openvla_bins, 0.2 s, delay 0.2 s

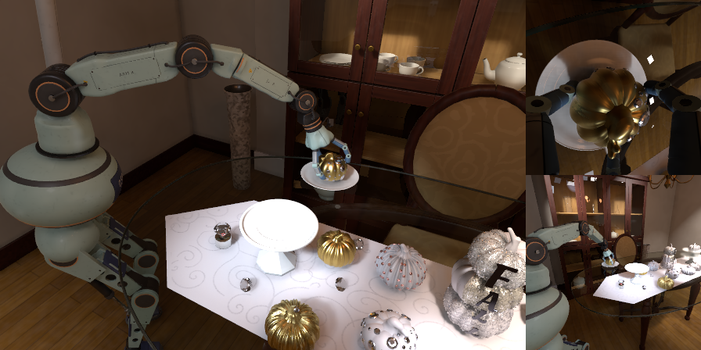R 232 -34 1214, 44 79 43, 33 30 -90, 102, tips 0 -61 147, 51 27 147, -51 29 147. Camera 679, 0 -84 -54

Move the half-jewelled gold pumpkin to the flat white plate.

128 127 127 128 128 128 168 128 105 130 159 146 135 96 145 134
